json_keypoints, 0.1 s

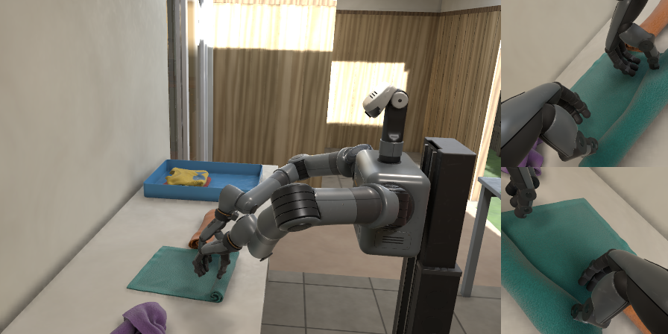R 582 -103 833, -25 2 -97, 94 22 -24, 32, tips 17 22 124, 26 71 125, 6 72 125, -15 72 121. L 562 69 873, 12 0 -99, -94 31 -11, 34, tips 16 -21 124, 26 -72 125, 6 -72 125, -15 -72 121. Base. Camera 332 1263 1605, 9 -95 -30, -99 -11 3
{"right": {"points": [612.3, -104.8, 949.4, 557.4, -108.4, 839.6, 606.9, -96.7, 826.9], "thumb": [16.8, 22.2, 123.5], "index": [25.7, 70.7, 125.0], "middle": [5.6, 71.5, 124.8], "ring": [-14.8, 71.7, 121.4]}, "left": {"points": [548.0, 69.6, 992.4, 536.4, 78.0, 870.2, 587.4, 61.0, 876.2], "thumb": [16.5, -21.3, 123.7], "index": [25.8, -71.8, 124.8], "middle": [5.6, -71.9, 125.0], "ring": [-14.8, -72.1, 121.3]}, "base": [0.0, 0.0, 0.000]}

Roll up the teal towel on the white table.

{"right": {"points": [612.4, -104.7, 949.3, 557.7, -108.3, 839.4, 606.8, -96.7, 826.9], "thumb": [16.9, 22.2, 123.5], "index": [25.4, 70.8, 125.0], "middle": [5.6, 71.6, 124.8], "ring": [-14.4, 71.8, 121.3]}, "left": {"points": [517.9, 71.1, 988.7, 516.4, 79.3, 865.7, 568.1, 61.4, 876.5], "thumb": [16.6, -20.9, 123.7], "index": [25.7, -72.8, 124.8], "middle": [5.6, -73.3, 125.0], "ring": [-14.8, -73.4, 121.3]}, "base": [-0.2, 0.0, 0.000]}
